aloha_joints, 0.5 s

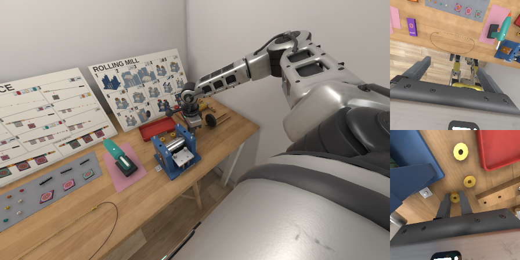R joints 99 56 -125 100 -90 62 -32, 430 -304 15, 1 0 -100, 96 -26 1, 21. L joints 136 51 -102 111 -54 103 -119, 342 207 352, 0 0 -100, 0 -100 0, 110. Torso joints 390. Base. Head -40 46. Camera 102 -52 464, 53 -45 -72, -64 -77 0
[2.379, 0.895, -1.780, 1.940, -0.949, 1.789, -2.079, 1.00, 1.727, 0.984, -2.185, 1.754, -1.575, 1.074, -0.559, 0.19, 0.390, 0.000, 0.000, 0.000, -0.699, 0.804]

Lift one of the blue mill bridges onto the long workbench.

[2.379, 0.896, -1.780, 1.941, -0.949, 1.790, -2.079, 1.00, 1.737, 0.990, -2.181, 1.760, -1.571, 1.087, -0.560, 0.33, 0.390, 0.000, 0.000, 0.000, -0.698, 0.804]
